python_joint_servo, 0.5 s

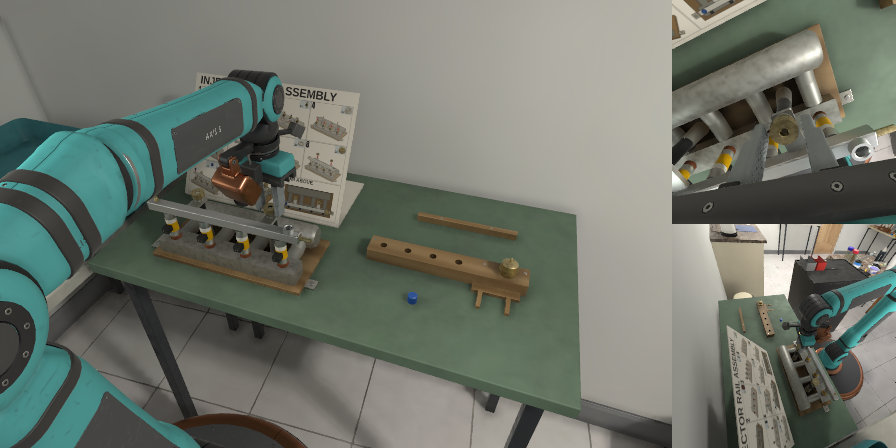R joints -35 -18 118 0 79 -165, 397 235 138, 0 0 -100, 34 -94 0, 35. Camera 50 -420 671, 48 62 -62, 78 -63 -3
arm.servo_j([-0.612, -0.309, 2.066, -0.004, 1.386, -2.878])
arm.gripper.move(0.035)

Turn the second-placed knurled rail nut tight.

arm.servo_j([-0.610, -0.308, 2.066, -0.002, 1.387, -2.682])
arm.gripper.move(0.000)
